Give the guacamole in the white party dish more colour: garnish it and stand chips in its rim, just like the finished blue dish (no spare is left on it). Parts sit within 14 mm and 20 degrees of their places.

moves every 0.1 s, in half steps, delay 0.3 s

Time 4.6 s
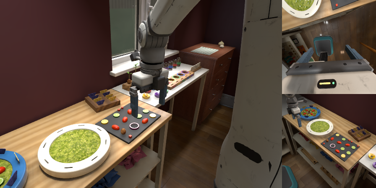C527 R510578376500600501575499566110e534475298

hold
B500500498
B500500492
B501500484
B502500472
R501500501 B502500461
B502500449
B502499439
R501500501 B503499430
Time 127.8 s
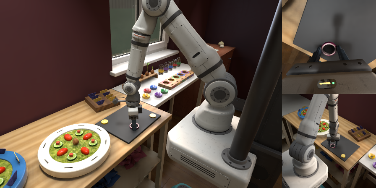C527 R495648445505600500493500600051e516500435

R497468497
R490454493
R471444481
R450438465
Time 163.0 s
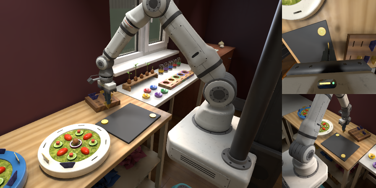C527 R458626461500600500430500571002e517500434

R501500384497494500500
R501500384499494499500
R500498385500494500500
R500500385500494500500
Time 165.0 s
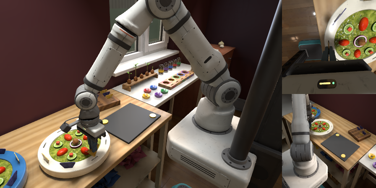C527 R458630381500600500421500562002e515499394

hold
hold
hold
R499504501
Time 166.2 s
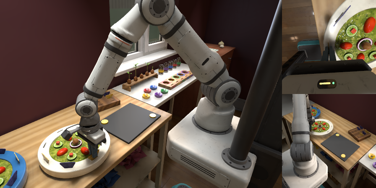C527 R458637381500600500421500561002e510503393

R500500500500500500512
hold
hold
hold
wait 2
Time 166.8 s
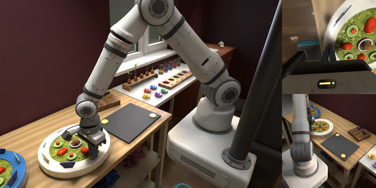C527 R458637381500600500421500561006e510503393

R501490501
R501472501
R500468500
R500480500
hold
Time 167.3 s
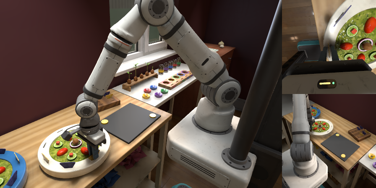C527 R458636381500600500421500561014e512502394

hold
hold
R496490513500502500486
R492484531
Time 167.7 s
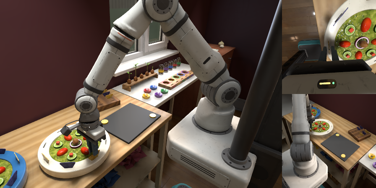C527 R458633381500600500421500561014e513501394

R488482555500502500500
R484488574500504500500
R477494592500506500500
R474496604500506500500
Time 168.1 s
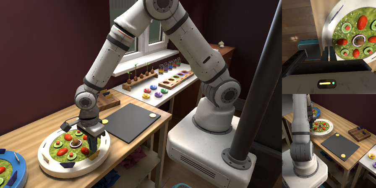C527 R457630387500600500422500562000e514499398

R475498609500506500500
R473500611500504500500
R473502611500504500500
R473502611501506501500
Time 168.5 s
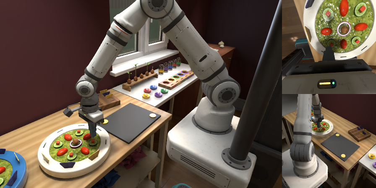C527 R452629408500600500424500565000e512500409

R475502609501506501500
R473500608500506500500
R473502608500506500500
R473502611
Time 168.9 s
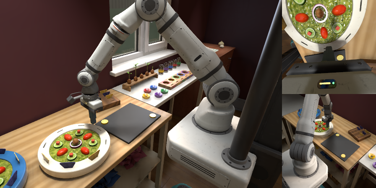C527 R446630431500600500427500568000e509504421

R473502611503504500500
R473500611503506500500
R475502609500506500500
R475502609500506500500
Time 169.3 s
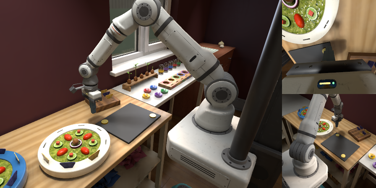C527 R441630454500600500429500570000e507510433

R473502611501506501500
R472502609501506501500
R473504608501506501500
R475506606500506500500
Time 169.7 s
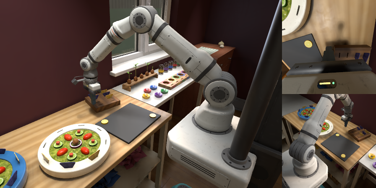C527 R435630477500600500432500573000e504519445

R477508595500504500500
R481510577501504501500
R488512550
R493512530
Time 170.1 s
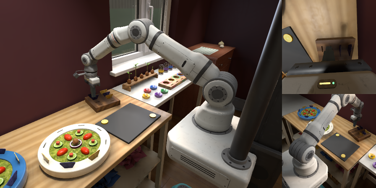C527 R430631499501600499435501576000e502532457

R496508513500500500500
hold
R500498500
hold
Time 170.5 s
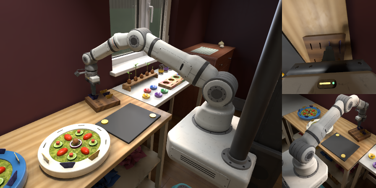C527 R428634507500600500436500577000e501540461

hold
hold
R500500500500500500514
hold
hold
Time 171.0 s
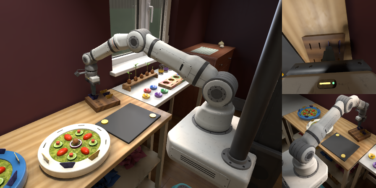C527 R428634507500600500436500577000e501540461

hold
hold
hold
R501504501
